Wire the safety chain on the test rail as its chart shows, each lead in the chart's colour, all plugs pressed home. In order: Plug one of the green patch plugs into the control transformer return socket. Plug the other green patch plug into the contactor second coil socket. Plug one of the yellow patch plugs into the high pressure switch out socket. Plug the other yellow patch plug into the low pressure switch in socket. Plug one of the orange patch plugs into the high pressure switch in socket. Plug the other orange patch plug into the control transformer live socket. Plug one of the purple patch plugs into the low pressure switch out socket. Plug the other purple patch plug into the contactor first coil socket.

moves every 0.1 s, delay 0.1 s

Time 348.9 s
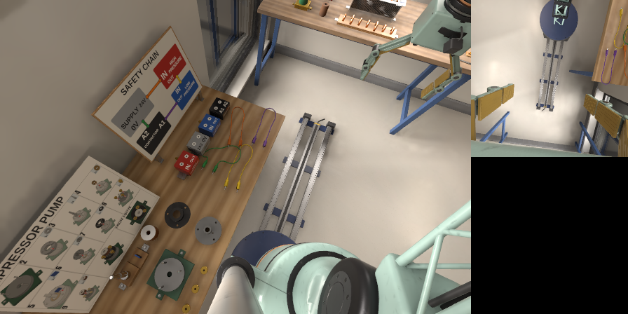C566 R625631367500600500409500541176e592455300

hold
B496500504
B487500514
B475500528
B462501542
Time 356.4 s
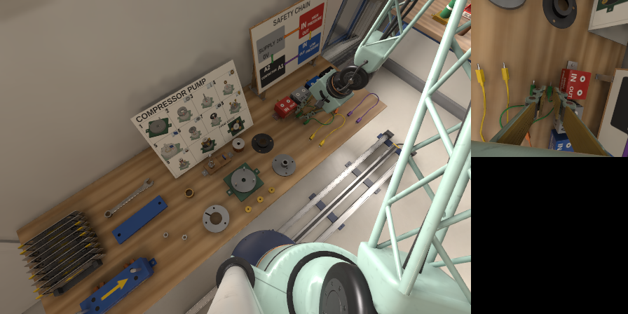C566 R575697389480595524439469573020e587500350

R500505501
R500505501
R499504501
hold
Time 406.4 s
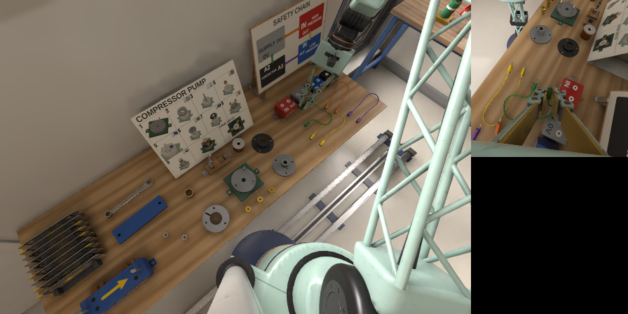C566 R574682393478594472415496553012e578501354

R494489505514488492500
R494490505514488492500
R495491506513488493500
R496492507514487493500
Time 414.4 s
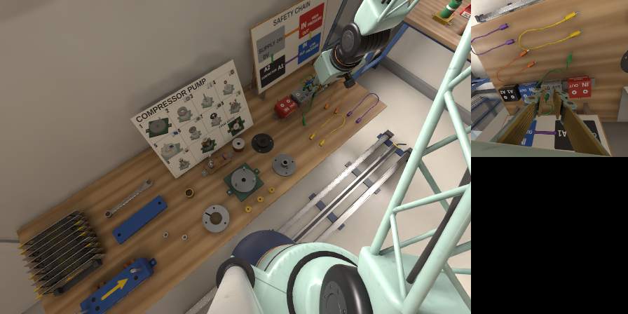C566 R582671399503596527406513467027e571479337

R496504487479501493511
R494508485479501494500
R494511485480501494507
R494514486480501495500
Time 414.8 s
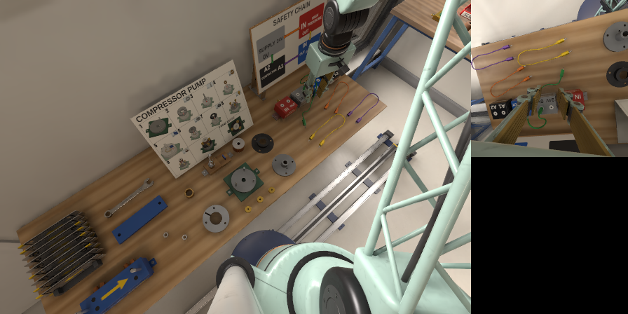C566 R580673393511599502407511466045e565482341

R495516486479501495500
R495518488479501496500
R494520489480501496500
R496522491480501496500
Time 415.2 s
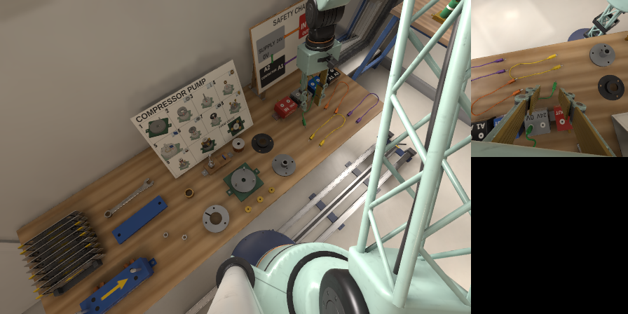C566 R578680387517594470407506464052e559500355

R496523493480501497503
R497524496484501498503
R499522497489501498503
R500517498494500499500
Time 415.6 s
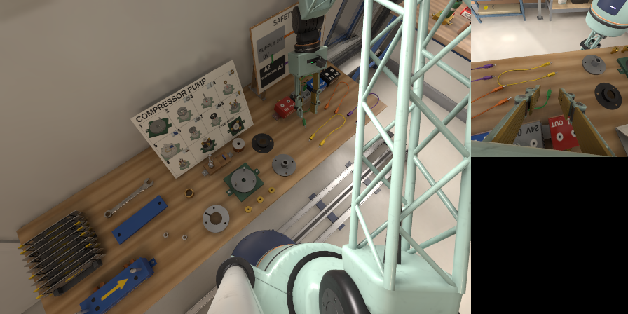C566 R576689384520583448406500465055e557520367

R500512500
R500506500
R500503500
hold
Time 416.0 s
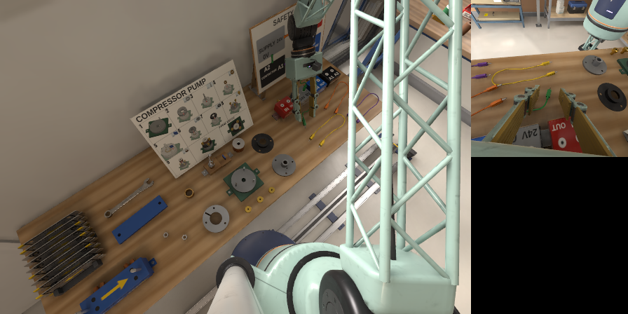C566 R576693384520581445406500465055e557524369

hold
hold
R501502498502504500472
R503505497503507500500
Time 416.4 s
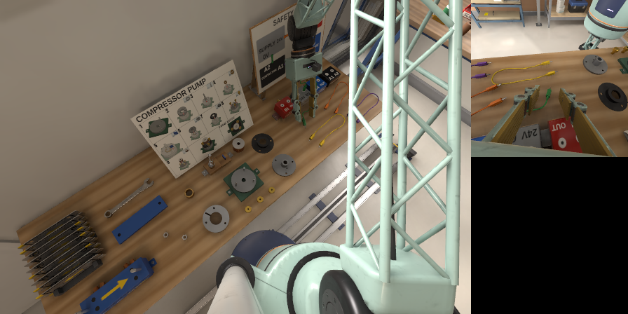C566 R576693384520581445406500465055e557524369

R504507497503508501500
R502507498503507502500
R501507499502505501500
R501507499
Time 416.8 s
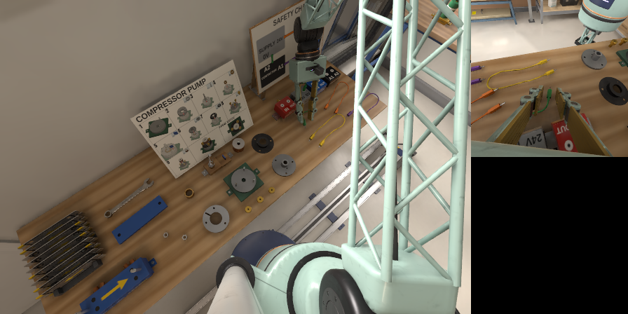C566 R577696383514583447403500476027e562524369

R500507500
R500504499
hold
R500501500500500500473
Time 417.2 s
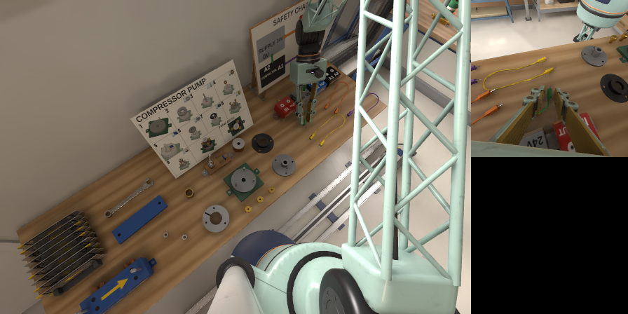C566 R577698383513584447403500477027e562525369

R500500500
hold
hold
hold
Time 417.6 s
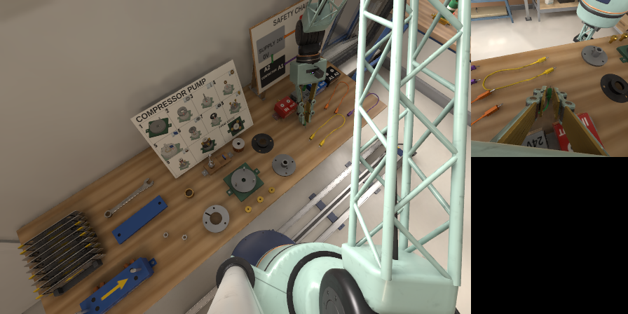C566 R577698383513584447403500477012e562525369

hold
hold
hold
R501488501502500500500
R503475502504500500500
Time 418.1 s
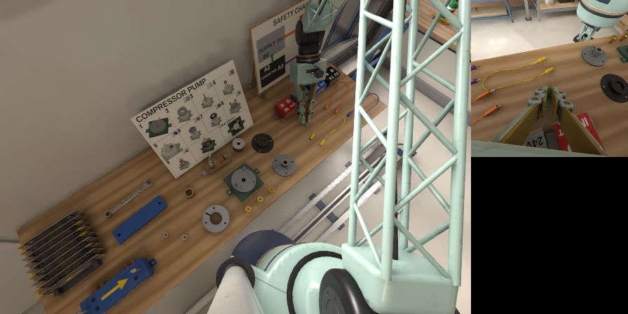C566 R577698383513584447403500477010e562524368

R505467505510498499500
R508469509515496497500
R511473512518495497500
R514476514519495497500
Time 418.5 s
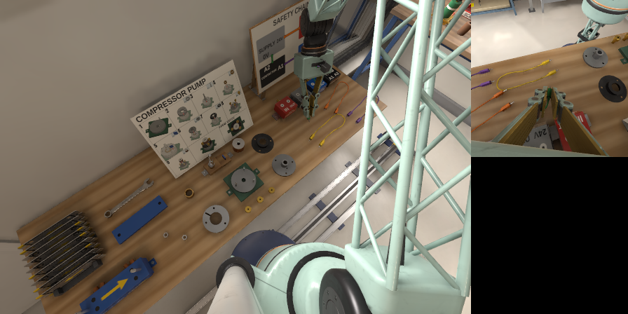C566 R580687385516590459403505474010e562509361

R517479518519496499500
R519480521519497500500
R522482524520498501500
R524484527520499502500
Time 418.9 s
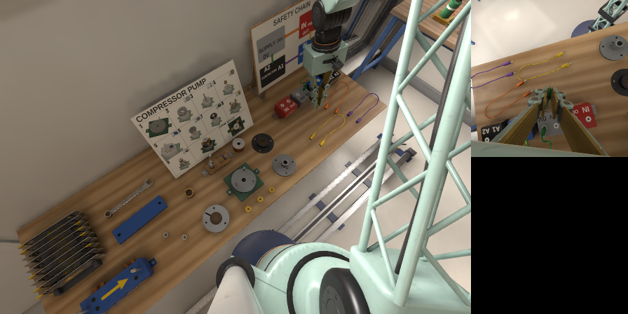C566 R588677393519598489405516472010e566489346

R525486529520499503500
R527488532519500504500
R527490534519500504500
R528492534518499505500
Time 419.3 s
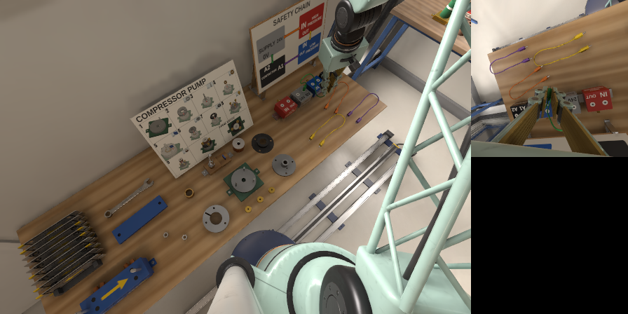C566 R598671406515598516405518476010e577483340

R527495536518499506500
R529497539517499507500
R530499544517498508500
R529502546517496510500
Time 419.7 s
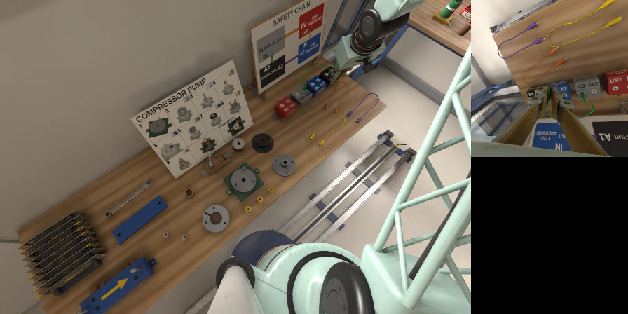C566 R608670419508593537404517479010e587485339

R527506547516494512500
R523511545515492513500
R516514535512493512500
R508516525508494509500
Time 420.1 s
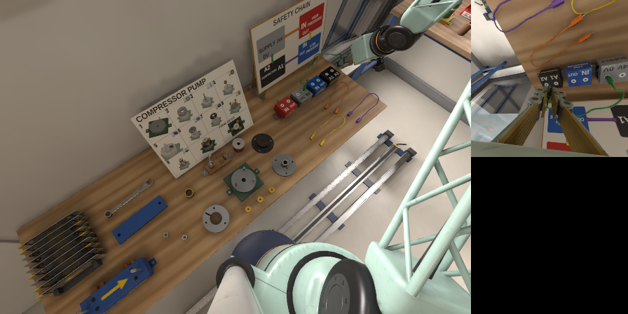C566 R619673439488583555404504472010e608500343

R503515515
R502512507502499501500
R501508502
hold
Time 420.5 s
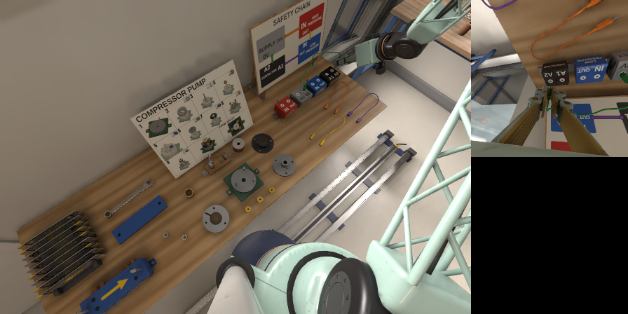C566 R620678444480579558405500468010e613507346

R500503501
hold
hold
hold
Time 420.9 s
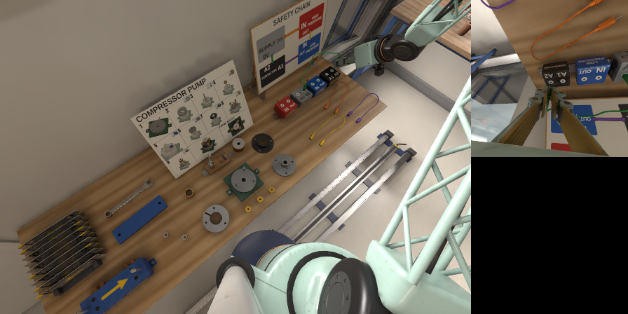C566 R620679445480579559405500468010e613508346

hold
R500504500
R500507500
R500507500
R500505500
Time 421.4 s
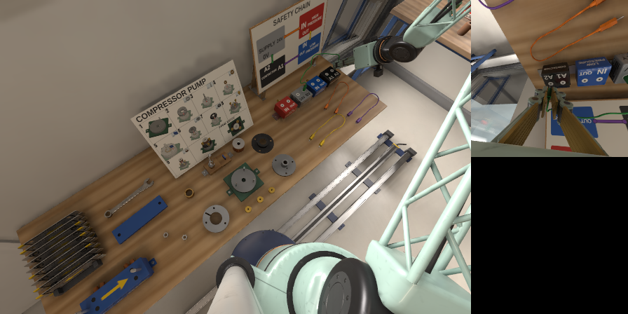C566 R620681445480579558405500468010e613510347

R501504500
R501505500
R500505500
R500505499
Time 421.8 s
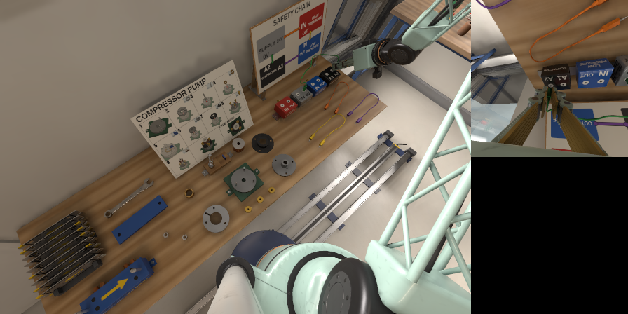C566 R620683445480578559405500468010e614511348

R500505500
hold
hold
R500501500
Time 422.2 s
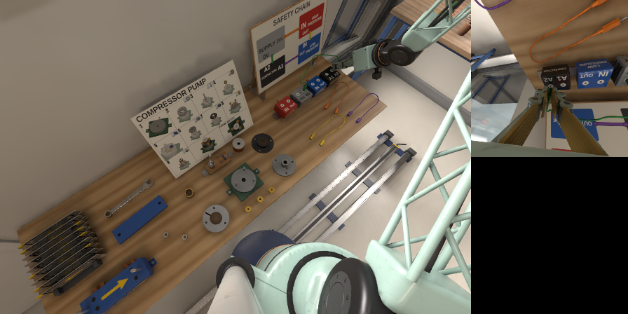C566 R620683445480578559405500468010e614511348

R500497501499500500500
R500496501498500501500
R500496500497500501500
R500499500498500501500
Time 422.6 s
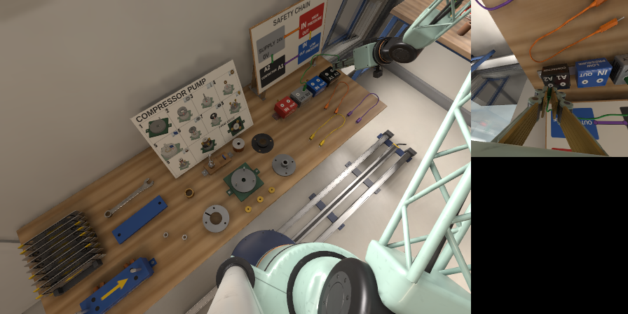C566 R620682444479580557405498468010e614510347

R500500501498500501500
R501502501
R500504500
R500506499
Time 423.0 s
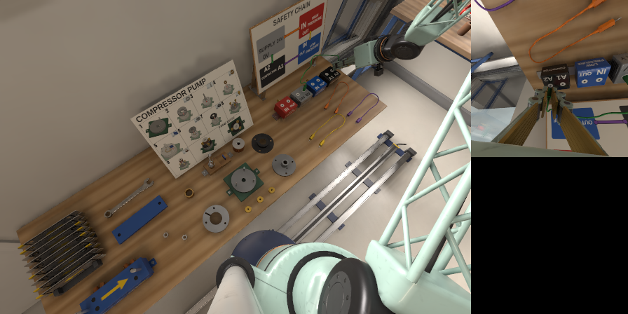C566 R620683445479581555405497468010e614511348

R500506500
hold
R500502500
hold
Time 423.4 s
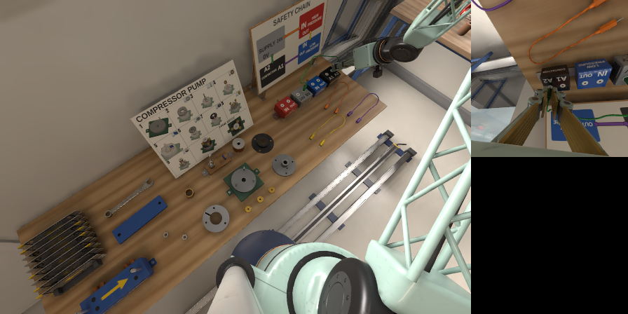C566 R620684445478580556405497468010e614512348

hold
R500505500
R500508501
R500512501
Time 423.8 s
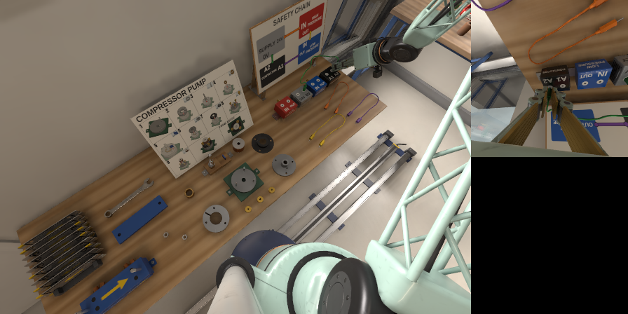C566 R620685445478580556405497468010e614512349

R500514501
R500517501
R500517501
hold
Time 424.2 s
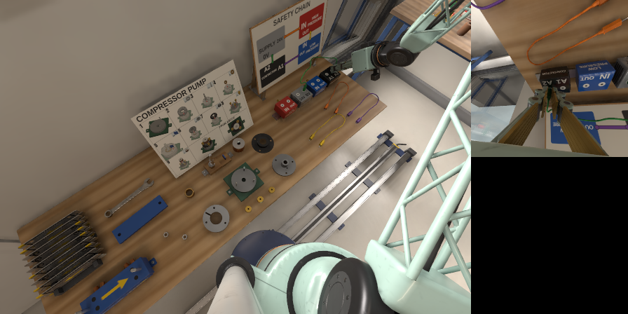C566 R620687445478579558405497468010e616514350

hold
hold
R500508501
R500503501
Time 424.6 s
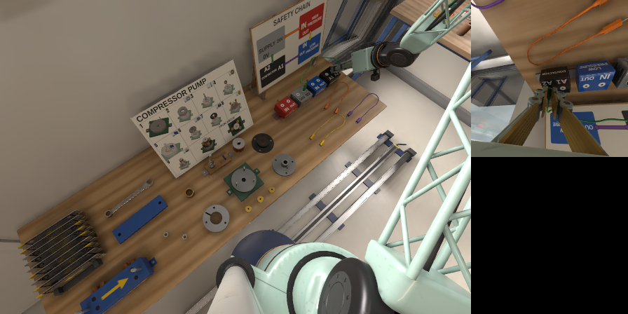C566 R620687445478579557405497467010e616514350

R500500501
R500498501
hold
hold
